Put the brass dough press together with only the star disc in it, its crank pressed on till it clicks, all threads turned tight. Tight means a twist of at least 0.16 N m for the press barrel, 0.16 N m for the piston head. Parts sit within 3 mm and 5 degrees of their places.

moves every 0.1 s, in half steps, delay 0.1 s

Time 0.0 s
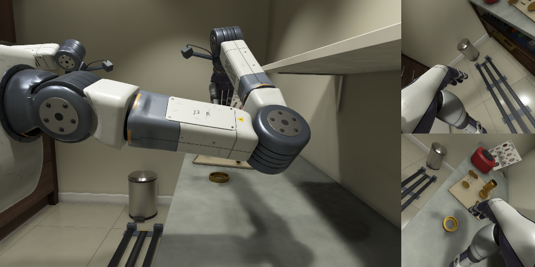C511 R516520449500600500502500600096t515488623i521606624m504606625r487607622l472604602e537521363 L413529471500600500498500400096t515512623i521394624m504394625r487393622l472396602e329488440

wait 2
Li501500500r500511501l500502501
Li502500500m501500500r500542494l502524507
Li502500500m502500500r502563467l506554496
Lr503550448l507561468
Ll505538455
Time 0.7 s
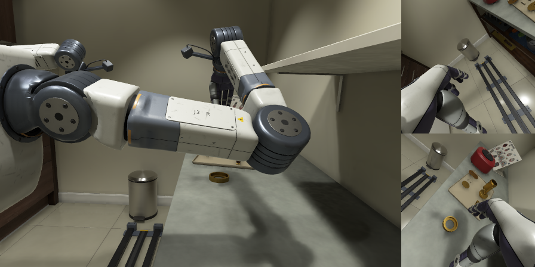C511 R516520449500600500502500600096t515488623i521606624m504606625r487607622l472604602e537521363 L413529471500600500498500400096t515512623i523395624m506394625r489457590l477451597e329488440

Ll501511465
Ll500500486
Lt500499500i500501500m500501500r500499495l500499494
R499506490 Lt500488501i500515501m500512500
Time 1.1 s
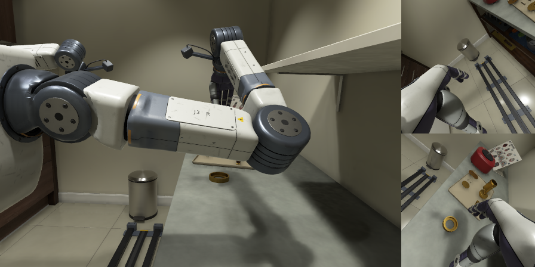C511 R516520449500600500502500600096t515488623i521606624m504606625r487607622l472604602e537521363 L413529471500600500498500400096t515512623i523395624m506394625r490460570l478462563e329488440

R500516475
R499530453 Lt500488501i501507500m500512500r500500499
R499542434e473594484 Li501503500m500505500
R498548421e474582456 Li500502500m500501500
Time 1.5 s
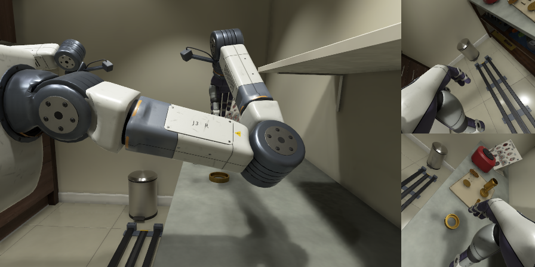C511 R516525441500600500502500600096t515488623i521606624m504606625r487607622l472604602e534536363 L413529471500600500498500400075t515498625i524408625m506408625r490460566l478461560e329488440

R500550414e475566432 Lt500490500i500507500m500503500r500500498l500499498
R500542425e478546429 Lt500496500i500501500m500502500r500500499l500499499
R499534442e481532440 Lt500502500i500498500r500500501
R499520467e488516462 Li500497500r500500501l501500501
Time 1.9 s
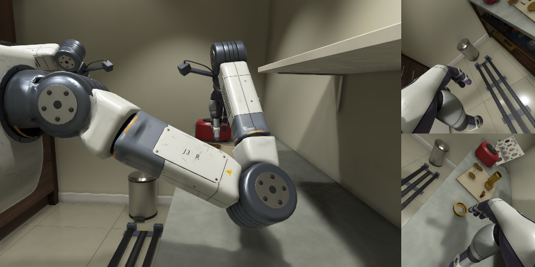C511 R516533427500600501502499600096t515488623i521606624m504606625r487607622l472604602e529547350 L413529471500600500498500400066t515492625i524412625m506410625r490460565l478461559e329488440

R499510487
hold
R500500500
hold
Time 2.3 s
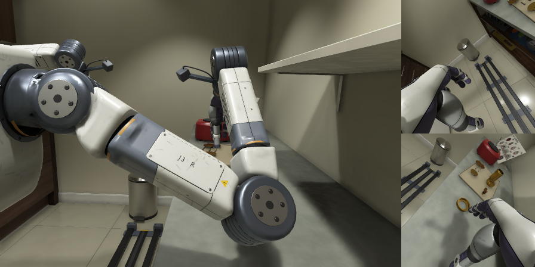C511 R516535424500600500502500600096t515488623i521606624m504606625r487607622l472604602e528548347 L413529471500600500498500400072t515497625i524410625m506410625r490460566l479461559e329488441

hold
B501500496
B504500491
B507500484
B509500478
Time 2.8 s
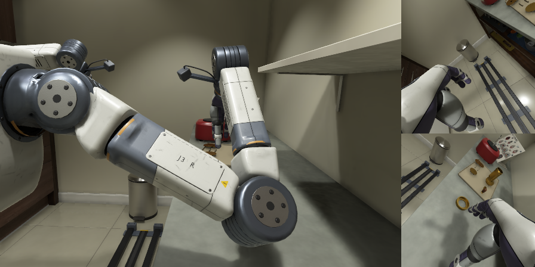C511 R518535422500600500505500600096t515488623i521606624m504606625r487607622l472604602e528548346 L417529472500600500495500400072t515497625i524410625m506410625r490460566l479461559e331488444

B511500471
B514501465
B517502459
B521502453
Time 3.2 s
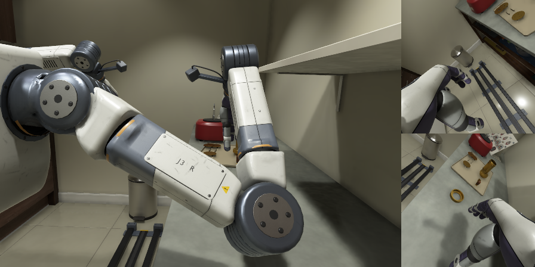C511 R526535414500600500516500599096t515488623i521606624m504606625r487607622l472604602e528548338 L431529475500600500484500401072t515497625i524410625m506410625r490460566l479461559e342488455

B524502448
B527504443
B529506438
B532508434
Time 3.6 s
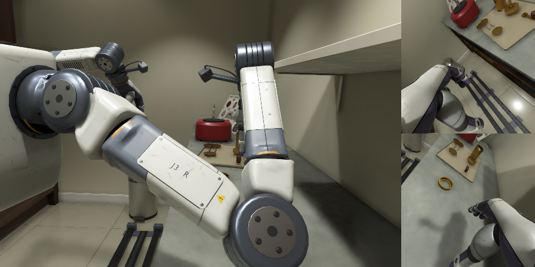C511 R536535403500600500532500595096t515488623i521606624m504606625r487607622l472604602e525548328 L453529480500600500468500405072t515497625i524410625m506410625r490460566l479461559e361488474

B535510429
B537513426
B539516422
B540519420
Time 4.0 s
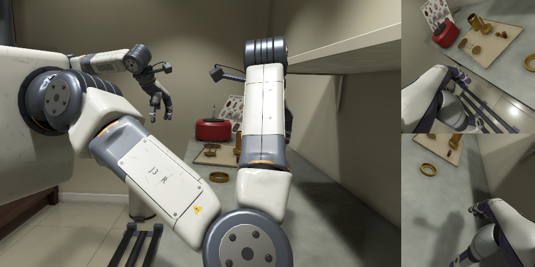C511 R542535390500600500550500587096t515488623i521606624m504606625r487607622l472604602e516548318 L475529482500600500450500413072t515497625i524410625m506410625r490460566l479461559e387488495

B541523417
B541526415
B541530414
B539533413
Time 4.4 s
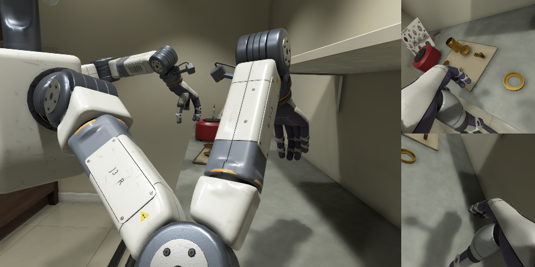C511 R542535375500600500570500572096t515488623i521606624m504606625r487607622l472604602e498548311 L499529480500600500430500428072t515497625i524410625m506410625r490460566l479461559e417488515

B538535412
B535538412
B532540412
B530541413
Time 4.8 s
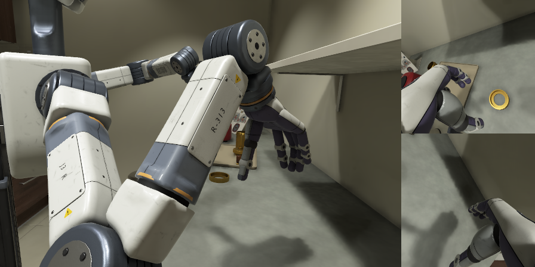C511 R530535359500600500587500549096t515488623i521606624m504606625r487607622l472604602e474548310 L519529472500600500413500451072t515497625i524410625m506410625r490460566l479461559e447488527

B526542415
B522542417
B519540420
B516540421
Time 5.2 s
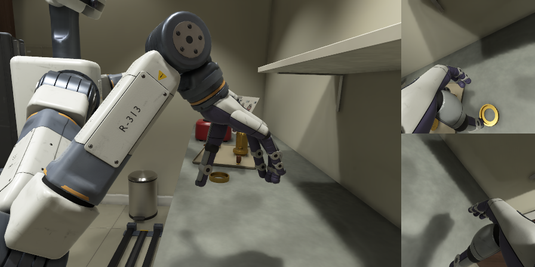C511 R514535350500600500596500529096t515488623i521606624m504606625r487607622l472604602e446548315 L528529462500600500404500471072t515497625i524410625m506410625r490460566l479461559e473488532

B512538425
B509536428
B506532433
B505530437
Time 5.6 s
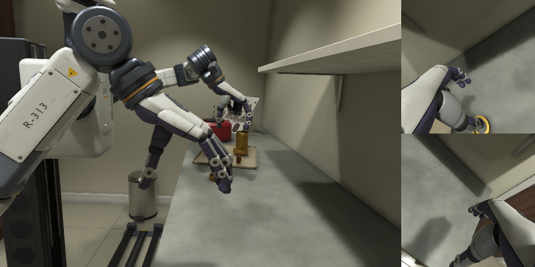C511 R493535343500600500600500508096t515488623i521606624m504606625r487607622l472604602e418548323 L530529450500600500400500492072t515497625i524410625m506410625r490460566l479461559e492488530

B503527443
B501524447
B500521452
B499518457
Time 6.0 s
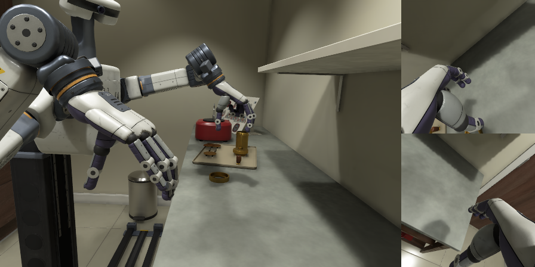C511 R475535340500600500600500492096t515488623i521606624m504606625r487607622l472604602e398548332 L529529439500600500400500508072t515497625i524410625m506410625r490460566l479461559e503488525

B499515463
B499512470
B499509476
B499507482
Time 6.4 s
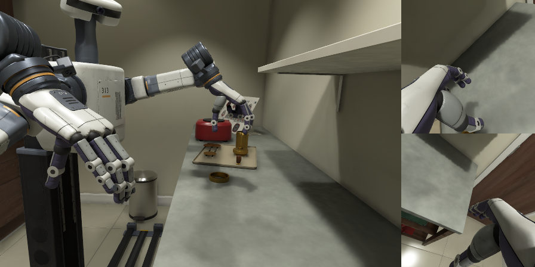C511 R463535339500600500598500483096t515488623i521606624m504606625r487607622l472604602e386548338 L526529433500600500401500517072t515497625i524410625m506410625r490460566l479461559e509488520

B499504489
hold
hold
hold
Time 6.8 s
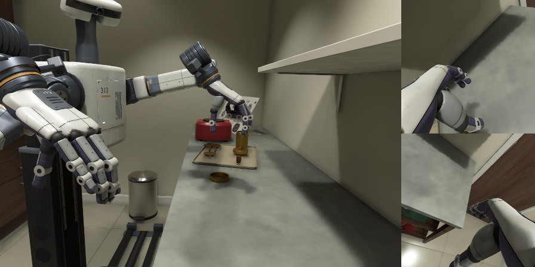C511 R460535338500600500598500481096t515488623i521606624m504606625r487607622l472604602e383548339 L525529431500600500402500519072t515497625i524410625m506410625r490460566l479461559e510488519

L498506530500512500500
L495512566500526500500
L494518606499532499500
L494524631499532499500e477530657
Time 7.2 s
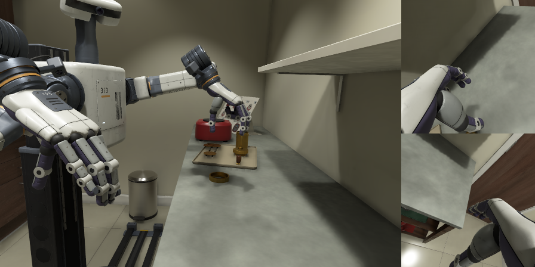C511 R460535338500600500598500481096t515488623i521606624m504606625r487607622l472604602e383548339 L524531442501600500405501532072t515497625i524410625m506410625r490460566l479461559e510491534

L492526641501532499500e458530669
L490526641501532499500
L490526641501534499500
L492528644500532500500
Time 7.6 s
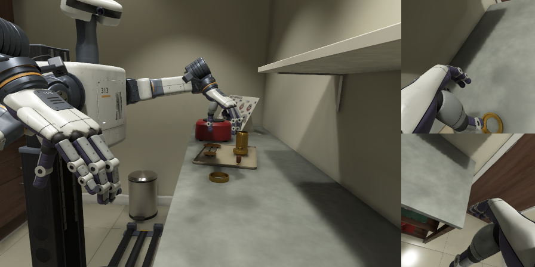C511 R460535338500600500598500481096t515488623i521606624m504606625r487607622l472604602e383548339 L522537474502600500417502556072t515497625i524410625m506410625r490460566l479461559e498499567

L492528644500532500500
L492526641501532499500
L492526639501532499500
L494526637503532500500
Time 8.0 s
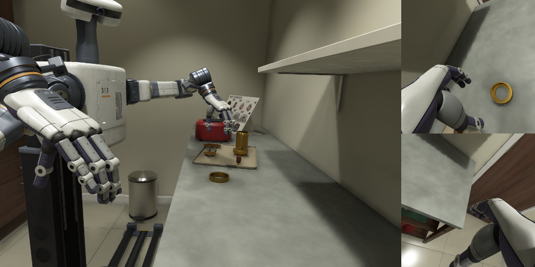C511 R460535338500600500598500481096t515488623i521606624m504606625r487607622l472604602e383548339 L521542499503600499429502571072t515497625i524410625m506410625r490460566l479461559e473506593

L494526634503530500500
L494526629501530499500
L494526623501528499500
L494526623501528499500
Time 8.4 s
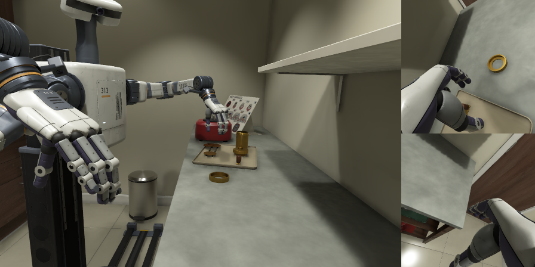C511 R460535338500600500598500481096t515488623i521606624m504606625r487607622l472604602e383548339 L520547525503600499445502583072t515497625i524410625m506410625r490460566l479461559e449507604

L494528629501530499500
L494530634501532499500e438502510
Re500502497 L492532639503534497500e453506506
L492532639503534497500
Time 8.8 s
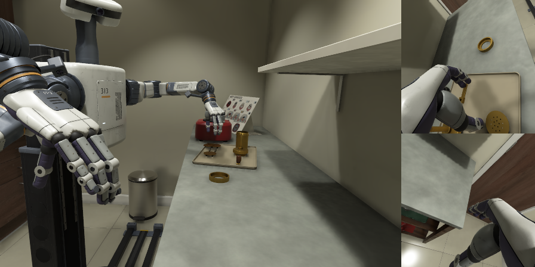C511 R460535338500600500598500481096t515488623i521606624m504606625r487607622l472604602e383548339 L518553552504600499463502593072t515497625i524410625m506410625r490460566l479461559e436507606

L494532640503534497500
L492538639503534500500
L492542639504534499500
L495544630504532499500
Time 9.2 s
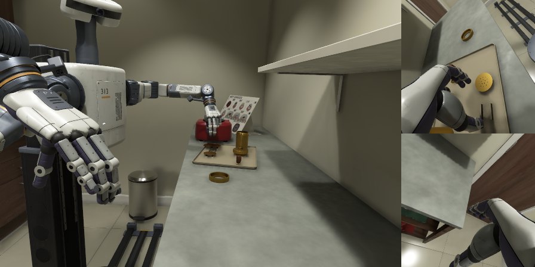C511 R460535338500600500598500481096t515488623i521606624m504606625r487607622l472604602e383548339 L517560580505600499486502599072t515497625i524410625m506410625r490460566l479461559e434507607

L496546607504532499500
L499542576504532499500
L499528540503522500500
L501512513
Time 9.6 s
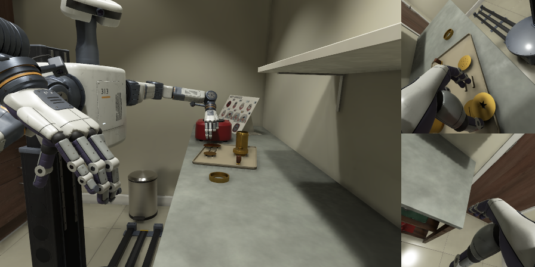C511 R461535338500600500598500481096t515488623i521606624m504606625r487607622l472604602e383548339 L516568597506600499505501600072t515497625i524410625m506410625r490460566l479461559e441508606

hold
hold
hold
hold
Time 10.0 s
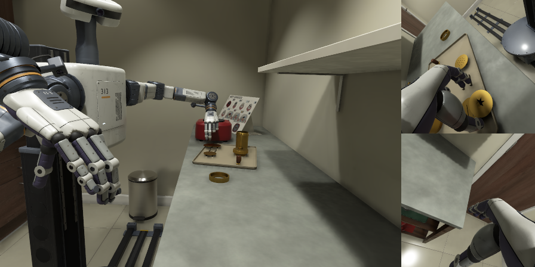C511 R460535338500600500598500481096t515488623i521606624m504606625r487607622l472604602e383548339 L517568597506600499506500600072t515497625i524410625m506410625r490460566l479461559e441508606

hold
L503500500
hold
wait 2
L501520499
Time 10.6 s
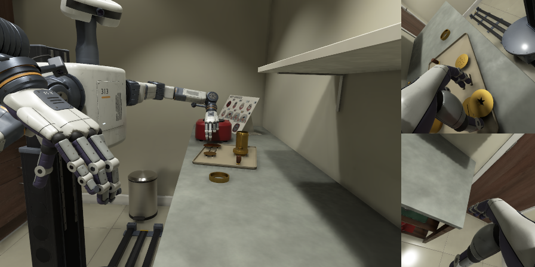C511 R460535338500600500598500481096t515488623i521606624m504606625r487607622l472604602e383548339 L517568597506600499506500600072t515497625i524410625m506410625r490460566l479461559e442508606

L500538497
L501550496
L501548499
L501534499
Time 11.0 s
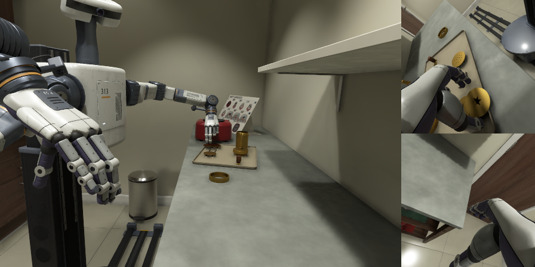C511 R460535338500600500598500481096t515488623i521606624m504606625r487607622l472604602e383548339 L517575596506600499506500600072t515497625i524410625m506410625r490460566l479461559e444509605

L500520500
hold
hold
hold
